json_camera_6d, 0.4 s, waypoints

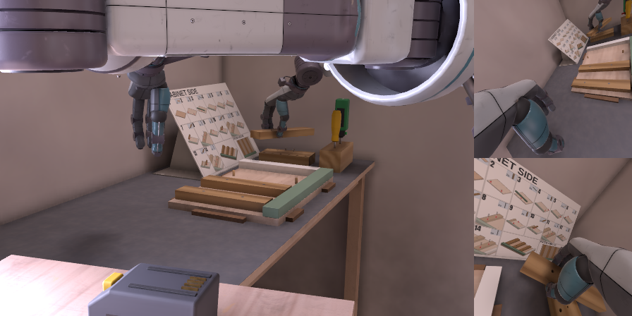R 132 -89 1753, -3 96 27, -53 -25 81, 45, tips 22 41 152, 30 105 155, 6 108 154. L -170 -31 1054, 0 98 21, 38 20 -90, 60, tips 21 -18 154, 29 -98 155, 6 -98 154. Base. Camera 1259, 0 -98 -21
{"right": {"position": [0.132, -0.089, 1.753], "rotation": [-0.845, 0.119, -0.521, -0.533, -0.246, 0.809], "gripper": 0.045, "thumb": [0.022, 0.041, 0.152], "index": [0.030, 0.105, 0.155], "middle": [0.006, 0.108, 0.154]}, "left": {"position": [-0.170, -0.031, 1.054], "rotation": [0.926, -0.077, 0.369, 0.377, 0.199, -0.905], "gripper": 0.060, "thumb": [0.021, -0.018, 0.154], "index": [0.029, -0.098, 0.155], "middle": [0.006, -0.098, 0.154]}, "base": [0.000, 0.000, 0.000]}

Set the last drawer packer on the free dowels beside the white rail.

{"right": {"position": [0.131, -0.069, 1.697], "rotation": [-0.494, 0.176, -0.852, -0.867, -0.175, 0.466], "gripper": 0.030, "thumb": [0.025, 0.068, 0.141], "index": [0.030, 0.082, 0.153], "middle": [0.006, 0.100, 0.153]}, "left": {"position": [-0.170, -0.031, 1.053], "rotation": [0.926, -0.076, 0.369, 0.377, 0.198, -0.905], "gripper": 0.059, "thumb": [0.022, -0.018, 0.154], "index": [0.029, -0.098, 0.155], "middle": [0.006, -0.098, 0.154]}, "base": [0.000, 0.000, 0.000]}
